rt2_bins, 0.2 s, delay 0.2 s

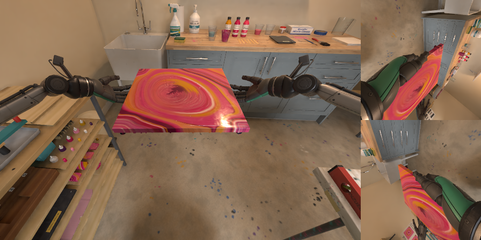R 635 -191 223, 52 85 14, 43 -11 -90, 15, tips 69 88 87, 30 114 118, 5 122 125, -19 114 119, -43 98 103. L 635 189 220, 50 -85 14, -43 -11 90, 16, tips 69 -87 87, 30 -115 118, 6 -122 125, -19 -115 119, -42 -97 103. Base. Head 0 38. Camera 127 1 489, 73 0 -68, 0 -100 0

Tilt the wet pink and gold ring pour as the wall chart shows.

0 128 128 128 128 128 128 219 128 128 128 128 128 128 128 128 128 128 128 128 128 128 128 128 128 128 128 128 128 216 128 128 128 128 128 128 128 128 128 128 128 128 128 128 128 131 130 129 128 128
